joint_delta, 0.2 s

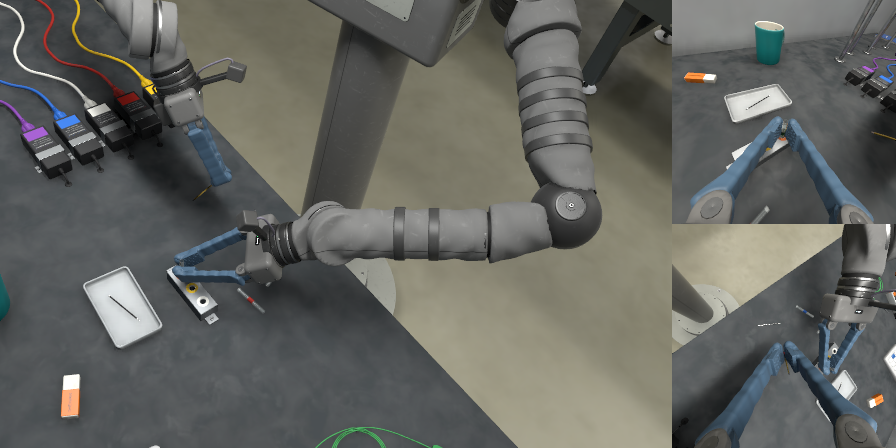R joints 87 40 -100 114 -101 58 -83, 455 -16 920, -1 53 -85, 69 62 38, 1. L joints 61 43 -92 101 -143 17 -158, 590 28 846, 50 -71 -50, -82 -57 0, 6. Camera 1015 421 1732, -58 -23 -78, -55 82 17

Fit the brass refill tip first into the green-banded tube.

R415467600287747545308499 L500500500500500499500498
